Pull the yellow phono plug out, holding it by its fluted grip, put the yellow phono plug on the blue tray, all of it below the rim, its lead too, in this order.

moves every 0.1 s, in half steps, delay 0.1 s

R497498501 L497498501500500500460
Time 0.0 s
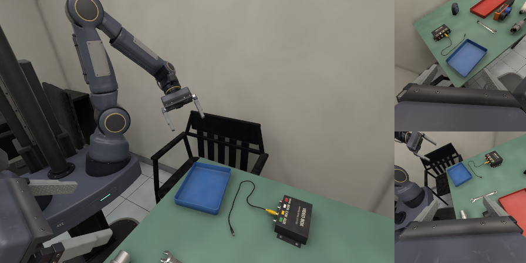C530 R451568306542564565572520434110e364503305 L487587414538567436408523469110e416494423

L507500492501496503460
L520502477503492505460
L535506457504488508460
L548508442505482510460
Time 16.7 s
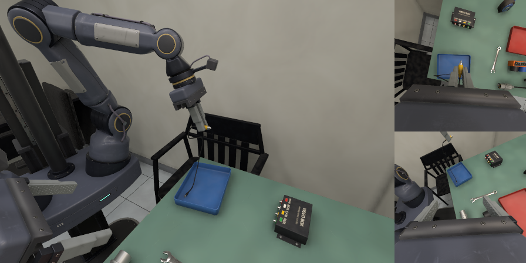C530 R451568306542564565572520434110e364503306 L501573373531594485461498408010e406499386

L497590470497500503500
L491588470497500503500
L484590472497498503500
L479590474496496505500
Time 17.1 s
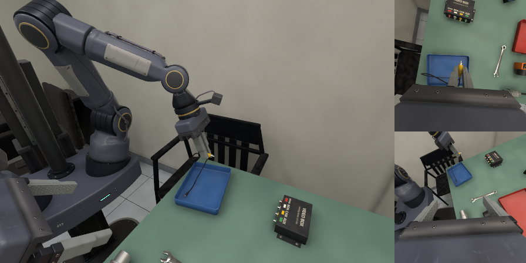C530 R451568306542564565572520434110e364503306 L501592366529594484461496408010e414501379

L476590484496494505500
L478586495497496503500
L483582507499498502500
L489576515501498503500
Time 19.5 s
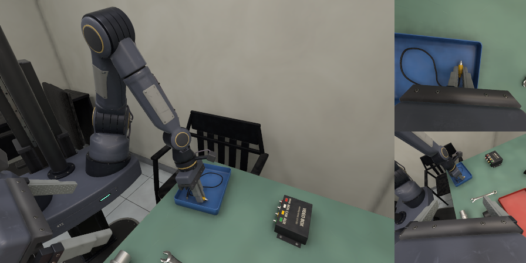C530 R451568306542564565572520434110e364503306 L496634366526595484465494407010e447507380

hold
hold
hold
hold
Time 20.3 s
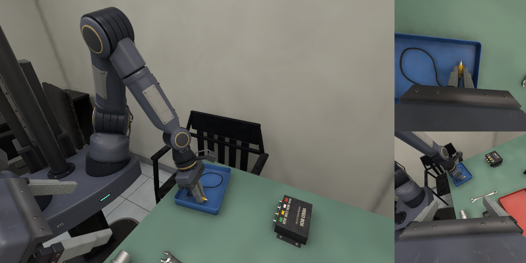C530 R451568306542564565572520434110e364503306 L495633366526595484465494407017e447507380

L499498502
L498488499
L497470501
L497446501
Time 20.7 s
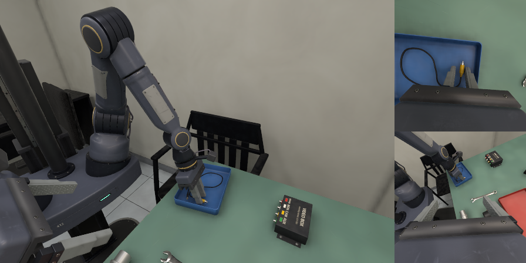C530 R451568306542564565572520434110e364503306 L496633366526595484465494407023e446507380

L497426503501500498540
L494412506501500498540
L487406513501500498540
L481408519501500498540
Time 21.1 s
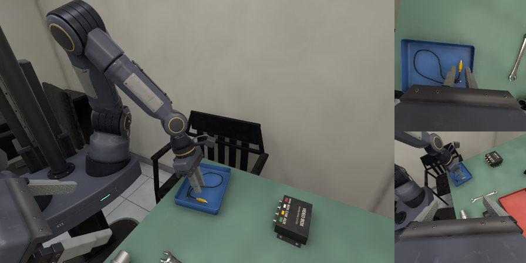C530 R451568306542564565572520434110e364503306 L495619367527595484465494407023e429503378

L473416525501500498540
L472434527500500500540
L476454524500500500540
L484474518500500500540
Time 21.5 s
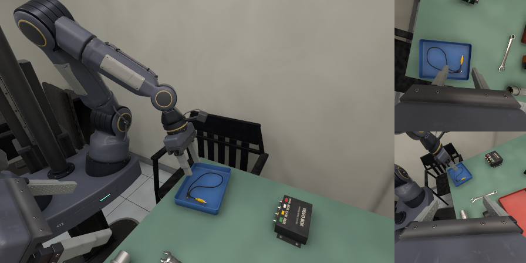C530 R451568306542564565572520434110e364503306 L490602371528595483464494407064e411500383

L493490508500500500532
hold
hold
hold
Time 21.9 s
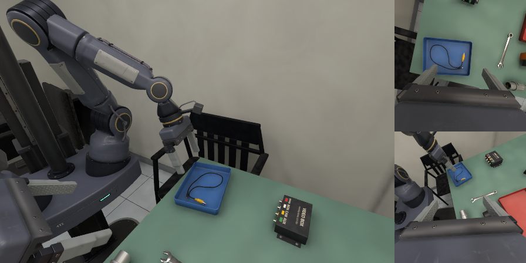C530 R451568306542564565572520434110e364503306 L488598373528595483464494407110e407499384

hold
hold
hold
hold
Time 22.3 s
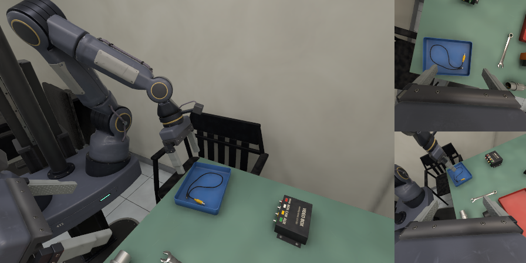C530 R451568306542564565572520434110e364503306 L488598373528595483464494407110e407500384

hold
hold
hold
hold
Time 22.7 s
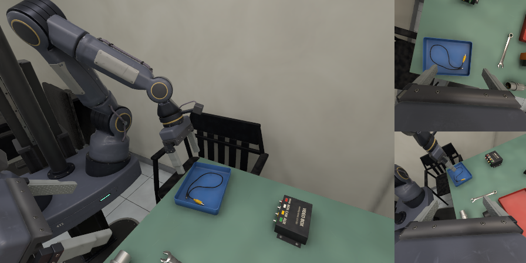C530 R451568306542564565572520434110e364503306 L488598373528595483464494407110e407500384

hold
hold
hold
hold
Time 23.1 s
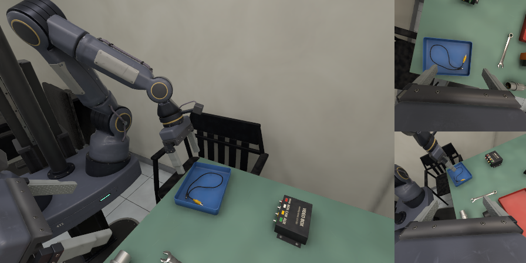C530 R451568306542564565572520434110e364503306 L488598373528595483464494407110e407500384

hold
hold
hold
hold
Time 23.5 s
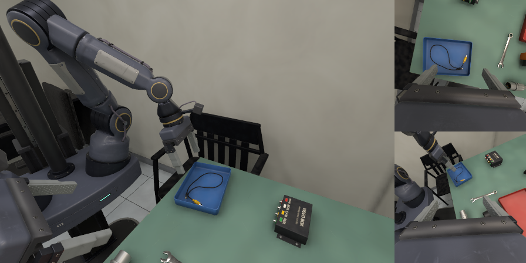C530 R451568306542564565572520434110e364503306 L488598373528595483464494407110e407500384

hold
hold
hold
hold
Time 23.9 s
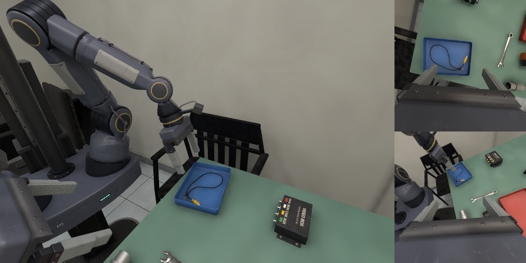C530 R451568306542564565572520434110e364503306 L488598373528595483464494407110e407500384

hold
hold
hold
hold
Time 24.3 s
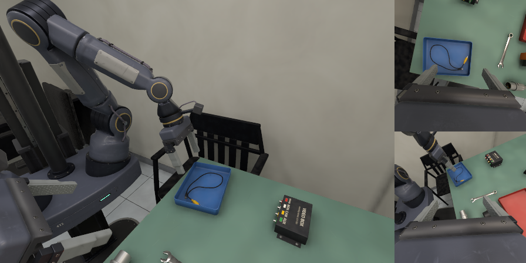C530 R451568306542564565572520434110e364503306 L488598373528595483464494407110e407500384

hold
hold
hold
hold
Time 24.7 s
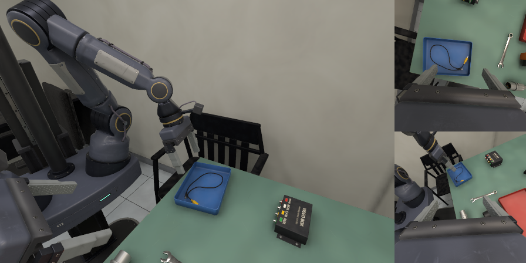C530 R451568306542564565572520434110e364503306 L488598373528595483464494407110e407500384

hold
hold
hold
hold
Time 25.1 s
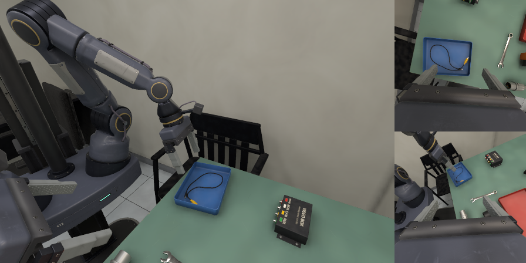C530 R451568306542564565572520434110e364503306 L488598373528595483464494407110e407500384

hold
hold
hold
hold
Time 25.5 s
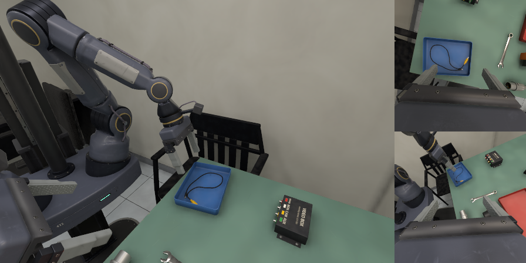C530 R451568306542564565572520434110e364503306 L488598373528595483464494407110e407500384

done
